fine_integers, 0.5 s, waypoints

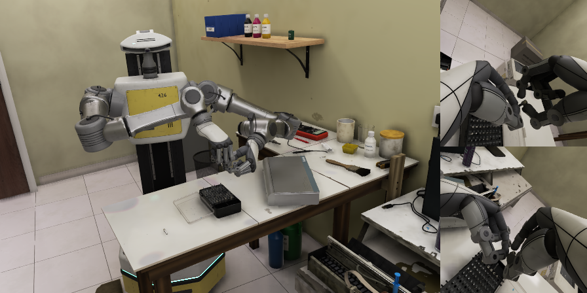R 613 198 162, 0 0 -100, 86 51 0, 1, tips 18 39 122, 19 65 124, 6 47 80, -11 43 71. L 604 206 148, 10 -96 -27, -93 -19 31, 0, tips 19 -44 123, 20 -58 124, 7 -48 70, -11 -45 62. Base. Camera 1689 17 649, -92 15 -36, 19 98 -6
61307,19803,16179,-15497,-27322,5,58,1776,3907,12232,1869,6486,12396,628,4684,7963,-1100,4342,7095,60438,20565,14812,16409,-10455,9250,0,1855,-4426,12297,1970,-5757,12408,696,-4800,6989,-1093,-4546,6177,0,0,0

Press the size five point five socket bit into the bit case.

61318,19805,16175,-15497,-27321,8,0,1768,3757,12231,1987,5716,12381,616,4709,7993,-1102,4375,7038,60430,20559,14810,16409,-10459,9251,0,1755,-5025,12096,2062,-5176,12139,691,-4753,7025,-1089,-4508,6217,-9,0,-3
